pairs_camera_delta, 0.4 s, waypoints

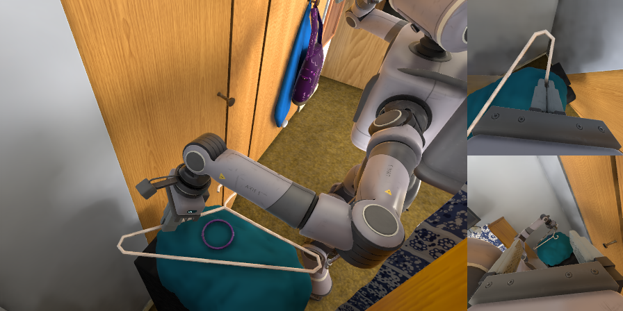R 315 -406 750, -69 56 -46, -68 -29 67, 94. L -137 144 633, -42 70 57, -34 -71 62, 6. Camera 1642, 5 -67 -74

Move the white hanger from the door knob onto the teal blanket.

R: position x=+0 y=+0 z=+0 | L: position x=+1 y=+7 z=+16 rotation rx=+0.0 ry=+0.0 rz=+0.0 grip=-6
